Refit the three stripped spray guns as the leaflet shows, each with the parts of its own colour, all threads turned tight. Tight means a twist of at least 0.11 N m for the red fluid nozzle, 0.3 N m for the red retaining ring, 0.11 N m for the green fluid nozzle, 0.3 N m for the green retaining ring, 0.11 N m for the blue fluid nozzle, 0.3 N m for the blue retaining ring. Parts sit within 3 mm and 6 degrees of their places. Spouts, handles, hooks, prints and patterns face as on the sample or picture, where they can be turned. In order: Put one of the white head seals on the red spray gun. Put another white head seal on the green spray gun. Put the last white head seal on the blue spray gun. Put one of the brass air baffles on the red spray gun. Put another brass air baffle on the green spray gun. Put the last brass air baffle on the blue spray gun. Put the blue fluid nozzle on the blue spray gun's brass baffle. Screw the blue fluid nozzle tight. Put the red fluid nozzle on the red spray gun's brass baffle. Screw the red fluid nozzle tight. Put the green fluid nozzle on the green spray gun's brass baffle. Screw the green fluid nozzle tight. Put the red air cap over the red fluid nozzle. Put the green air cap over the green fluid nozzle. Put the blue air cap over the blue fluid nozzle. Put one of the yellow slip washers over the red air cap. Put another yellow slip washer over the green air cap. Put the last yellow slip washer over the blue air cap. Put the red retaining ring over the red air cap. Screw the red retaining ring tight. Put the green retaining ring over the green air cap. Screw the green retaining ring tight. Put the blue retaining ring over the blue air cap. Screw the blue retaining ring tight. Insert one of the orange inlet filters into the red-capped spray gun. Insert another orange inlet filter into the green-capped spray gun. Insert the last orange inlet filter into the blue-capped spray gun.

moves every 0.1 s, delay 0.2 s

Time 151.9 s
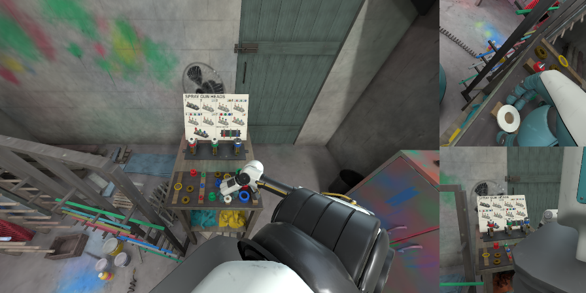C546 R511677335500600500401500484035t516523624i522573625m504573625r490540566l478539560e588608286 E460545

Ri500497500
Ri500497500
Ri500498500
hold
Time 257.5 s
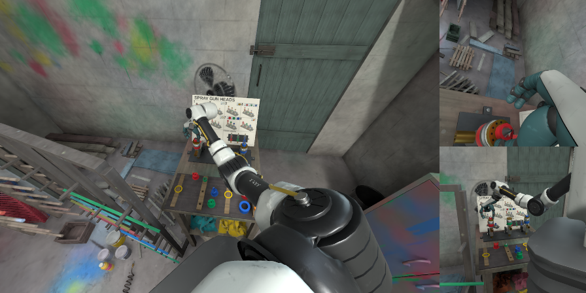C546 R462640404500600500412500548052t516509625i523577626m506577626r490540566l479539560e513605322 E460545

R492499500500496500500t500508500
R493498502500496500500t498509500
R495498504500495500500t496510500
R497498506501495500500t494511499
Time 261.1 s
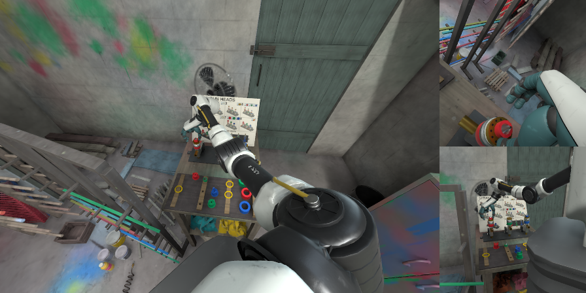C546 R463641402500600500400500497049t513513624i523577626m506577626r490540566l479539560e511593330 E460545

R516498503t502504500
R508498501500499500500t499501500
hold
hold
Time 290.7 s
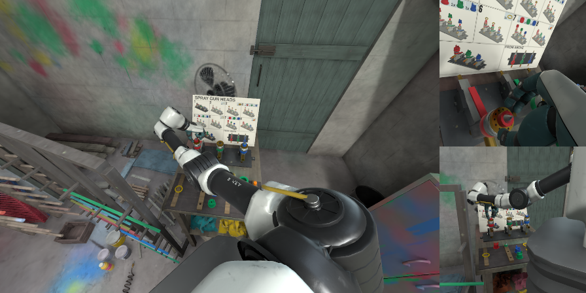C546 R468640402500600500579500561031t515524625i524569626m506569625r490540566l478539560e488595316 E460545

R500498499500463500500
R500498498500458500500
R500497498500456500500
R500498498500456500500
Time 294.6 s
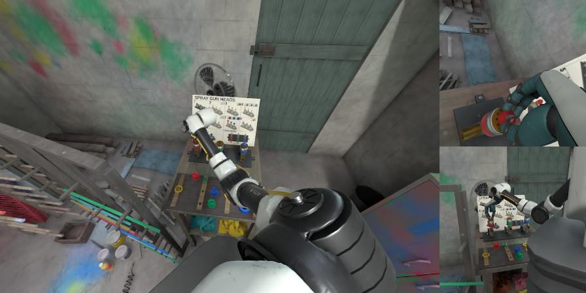C546 R468640402500600500439500579013t514533624i524561626m505561625r490541557l478540553e516614314 E460545

R500497499500523500500r500501499l500501499
R500498499500526500500
R500497499500526500500
R501497499500527500500t510535483r500502499
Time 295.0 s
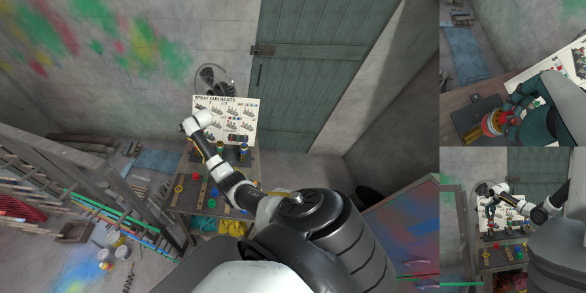C546 R468640402500600500461500592012t511533624i524560626m506562625r490541556l478541551e512615311 E460545

R501497499500527499500
R501497499501527499500t513535483m499481490
R502497499501523499500
R502497499500517499500t518534484m501481491
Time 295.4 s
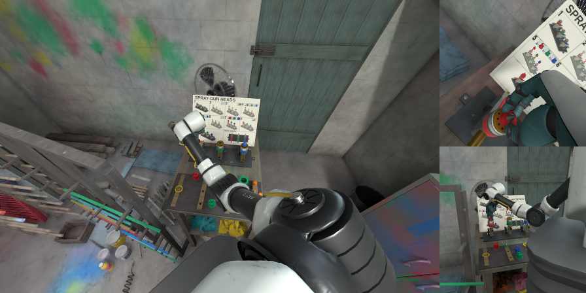C546 R468640402500600500494500600010t506535623i524558625m504562625r490543556l478541551e506614309 E460545

R501498498500496500500
Rt520534484
R500498498
Rt519534483i495481491m499480490
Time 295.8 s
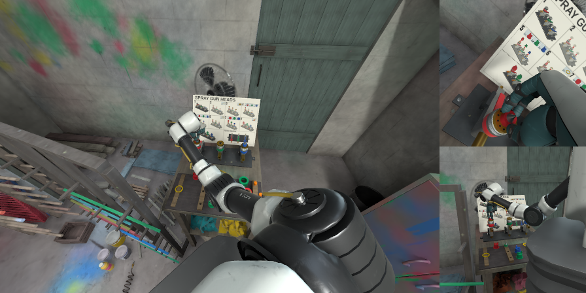C546 R468640402499600501499499600010t508535623i525559625m506562625r490543556l478541551e505614309 E460545

hold
Rt513526490i496485494m498487494
Rt503508498i498496499m498496499
Rt498499500i499501500m499501500
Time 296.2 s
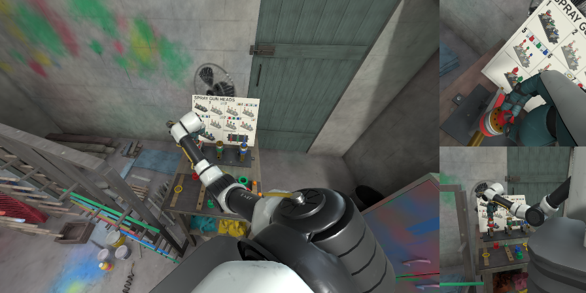C546 R468640402500600501498499600012t511534624i527560626m509561625r490543556l478541551e504614309 E460545

Rt499497500i499503500m500503500
Rt501494500i500505500m500505500
Rt505490500i500509499m499509499r500499502l500499504
Rt505493500i499506499m499509499r500498506l500499503
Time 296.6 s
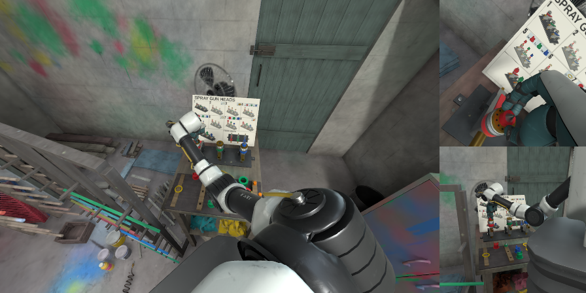C546 R467640402500600501498499600019t509530624i525564626m508565626r490543556l478541551e504614309 E460545

Ri498503500m499504500r500498504l501498506
Rt502500500m499498500r500499506l501499504
Rr500499505l500500503
Rr500499504l500500502
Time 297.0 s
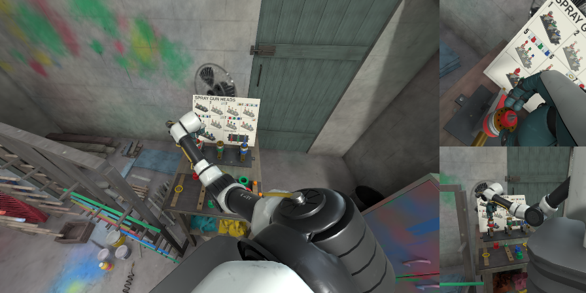C546 R467640402499600500498500600032t514523624i524570626m507572625r490541561l479539557e504614309 E460545

Rt501501500
Rr500500501
Rt501500500i500498499l501500501
R500491498500497500500t501501500m500499500
R500481498500493500500t501507499i499496499m500497499r500500499l500500499
R502474491500486500500t500502500i500500501m500499500r499500500l500499500
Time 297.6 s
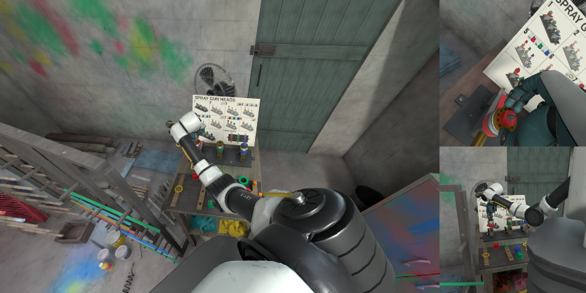C546 R467640402500600500498500600029t515524624i524568625m506570625r490540566l479539559e504614309 E460545

R506476478500480500500t500507499i500497500m500497499r500500499l500500499
R510487461500475500500t500501500i501500500m500499500r500500501l500500501
R514500447500473500500t500507498i500496499m500496499r500501498l500501499
R517515440499472499500t500500501i500499500m500500501r500500501l500500501
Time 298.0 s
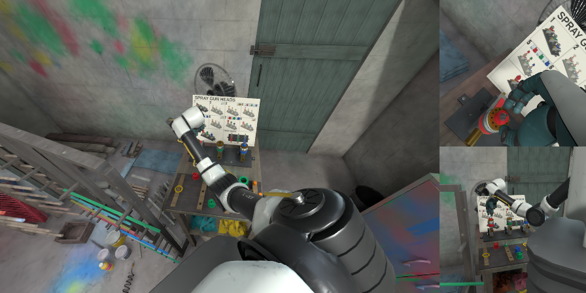C546 R469632397499600500478499598021t515530623i524566625m506567624r490540565l479539559e511617307 E460545

R518527440499472499500t500505499i499496499m500498499r500500498l500500498
R517537445499473500500t500494502i500503501m500501501r500500501l500500501
R516543450499475500500i500503501m500501501r500500501
R514548457499478500500
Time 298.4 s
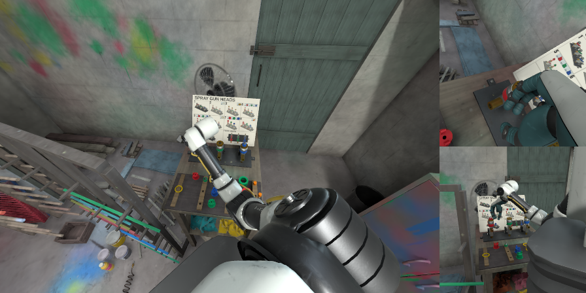C546 R475639376500600501444500583015t516533623i523563624m506565624r490540564l478539558e529628294 E460545

R511550467499482500500
R506545479499487500500
R503538490500492500500
R500524497
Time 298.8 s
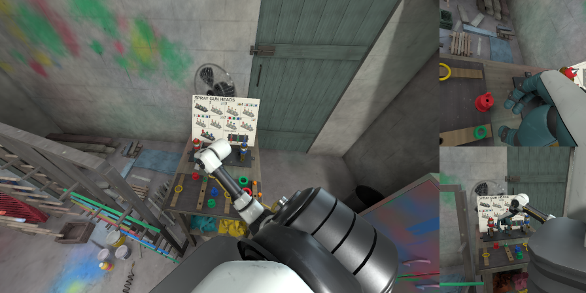C546 R480658361500600500423500564024t515527625i524566626m506566625r490540566l478539560e542632283 E460545

R499511500500499500500
R499502500
hold
hold
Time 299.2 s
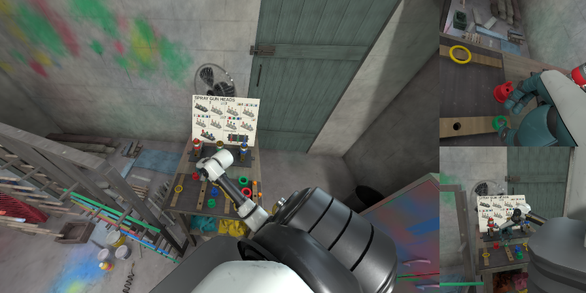C546 R481667360500600500420500560024t515527625i524566626m506566625r490540566l478539560e543632281 E460545

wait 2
R498498500
hold
R498499500
hold
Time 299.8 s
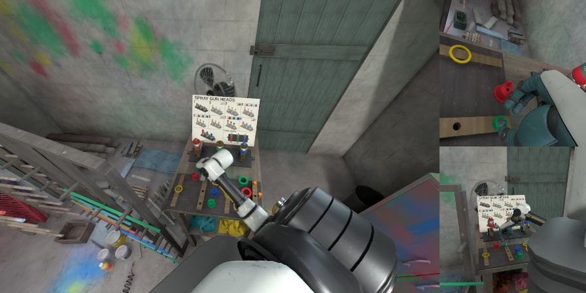C546 R480666360500600500420500560024t515527625i524566626m506566625r490540566l478539560e543632281 E460545

hold
hold
R501502500
R502506501
R502511501
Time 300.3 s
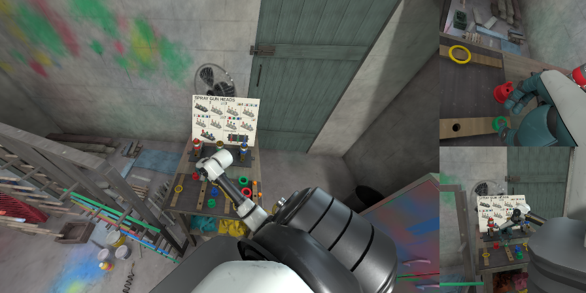C546 R480667360500600500420500560024t515527625i524566626m506566625r490540566l478539560e543632281 E460545

R500514500
R500514499
R499510499
R500505499
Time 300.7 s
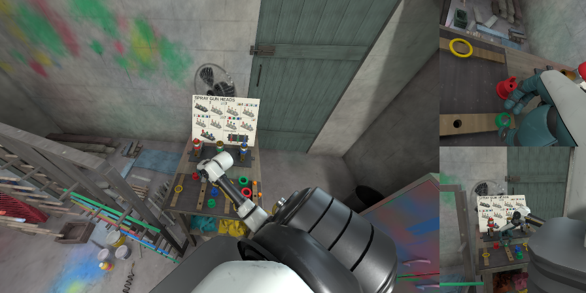C546 R481672360500600500420500560024t515527625i524566626m506566625r490540566l478539560e543632280 E460545

hold
hold
hold
Rt500507500i500495500m500495500
hold
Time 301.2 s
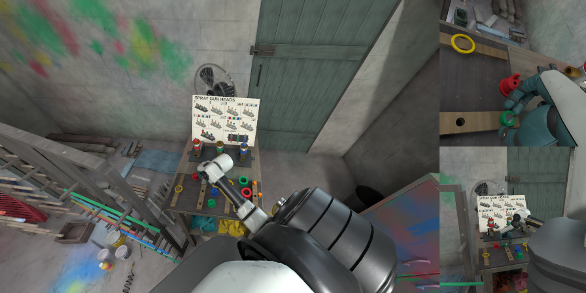C546 R481674360500600500420500560024t515527625i524566626m506566625r490540566l478539560e543632280 E460545

Rt500507500i500494500m500495500
Rt500505498i500498499m500498499
Rt501511496i499495498m500496498r500500498l501500498
Rt502518494i499492497m499493496r500500497
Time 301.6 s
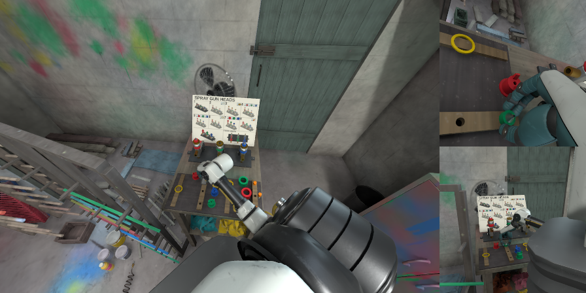C546 R481674360500600500420500560017t515531625i524563626m506563626r490540566l478539560e543632280 E460545

Rt502518494i498491497m499492496r500500497l501500497
Rr500500497
Ri498491497r500500497l501500498
Rr500500497l500500498
